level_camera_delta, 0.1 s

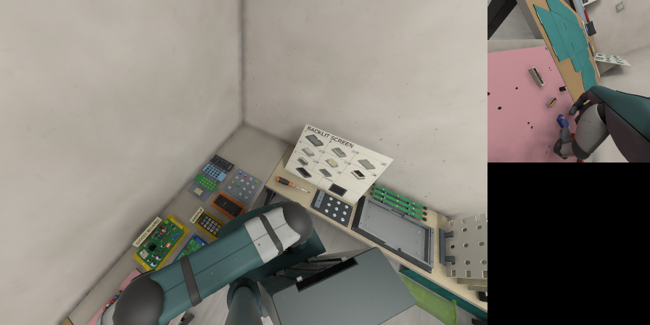R -475 861 -207, -34 91 24, -54 3 -84, 17, tips 17 25 107, 17 69 108, 6 44 74. Base. Camera 1684, 0 84 54, 100 0 0

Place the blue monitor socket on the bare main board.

R498500500500500500494t501504500i501495500m500500499 B500500500
